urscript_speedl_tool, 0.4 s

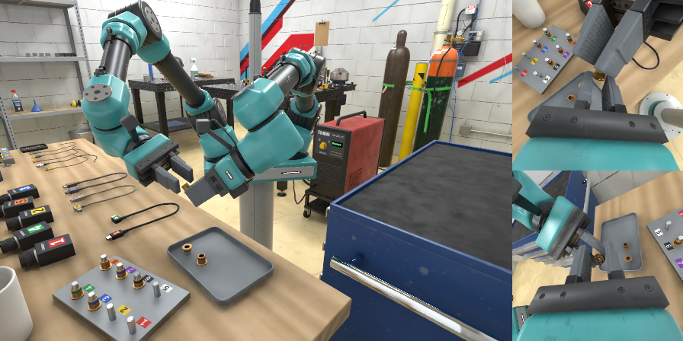R -146 223 522, 80 36 -48, -59 32 -74, 25. L -117 255 521, -82 57 -6, 4 17 99, 19. Camera 1250, 0 37 93, 100 0 0

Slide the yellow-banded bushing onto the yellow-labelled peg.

speedl(in_tool([0.000, 0.000, 0.000, 0.00, 0.00, 0.00]), a=5) # right
rq_move(255) # right
speedl(in_tool([0.000, 0.000, 0.000, 0.00, 0.00, 0.00]), a=5) # left
rq_move(255) # left
